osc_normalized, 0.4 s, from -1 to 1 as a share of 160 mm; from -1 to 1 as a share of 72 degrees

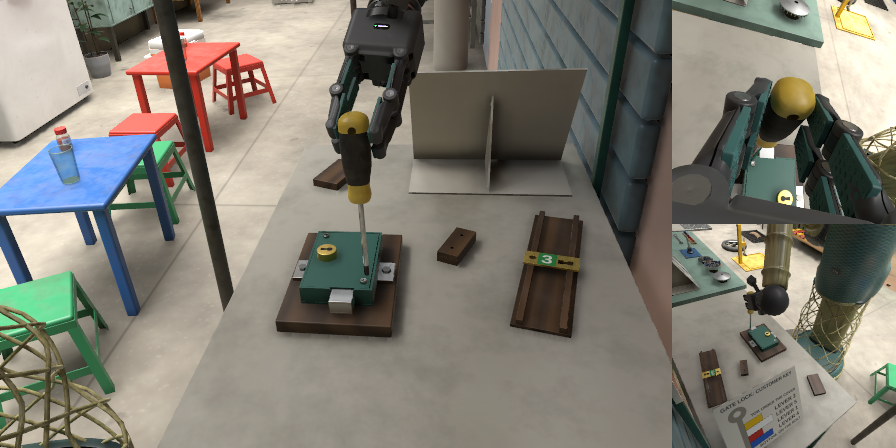R 702 -115 1036, -38 -74 -55, -91 42 6, 32. Camera 638 -699 1276, 4 85 -52, 99 -10 -8

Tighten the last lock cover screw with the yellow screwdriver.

[0.018, 0.005, -0.038, 0.016, 0.026, 0.001, 0.64]
